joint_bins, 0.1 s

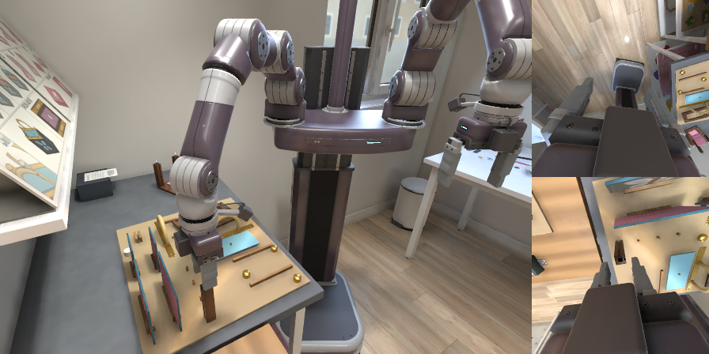R joints 22 53 19 71 -1 37 37, 504 -373 143, -1 -1 -100, -85 -53 1, 40. L joints -4 12 21 102 0 45 4, 427 164 324, 0 0 -100, 0 -100 0, 94. Torso joints 824. Base. Camera 923 -259 578, -89 2 -45, 1 100 1

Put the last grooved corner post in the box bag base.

128 129 128 127 128 128 128 109 128 128 128 128 128 128 128 255 128 128 128 128
